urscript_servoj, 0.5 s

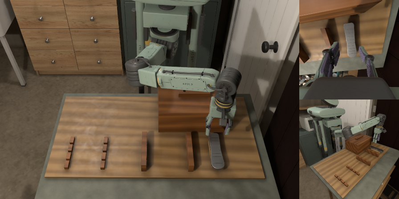R joints 16 108 -74 84 107 -107 -107, 690 259 153, 0 0 -100, 0 100 0, 57. Torso joints 566. Base. Camera 1466 131 1097, -68 -11 -72, -15 99 -1
servoj([0.2741, 1.8833, -1.2948, 1.4692, 1.8714, -1.8634, -1.8614])
rq_move(134)
set_torso([0.566])
set_base([0.000, 0.000, 0.0000])

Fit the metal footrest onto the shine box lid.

servoj([0.2641, 1.7807, -1.3771, 1.5034, 1.7714, -1.7743, -1.9985])
set_torso([0.565])
